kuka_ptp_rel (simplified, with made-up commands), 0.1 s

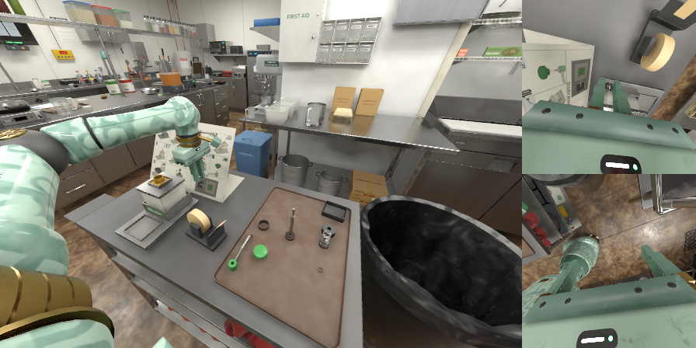R joints 19 137 -10 110 163 -93 35, 355 -446 297, 0 0 -100, 0 -100 0, 110. L joints 119 75 -107 92 132 -112 -30, 466 482 157, 1 -1 -100, -99 -12 -1, 14. Torso joints 292. Base. Head 31 34. Camera 160 46 496, 71 43 -56, 52 -85 0

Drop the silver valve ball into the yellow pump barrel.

L: PTP_REL {A1 0.86, A2 2.01, A3 0.81, A4 -1.29, A5 0.89, A6 -2.84, A7 -1.58}
L: GRIP(11.1)
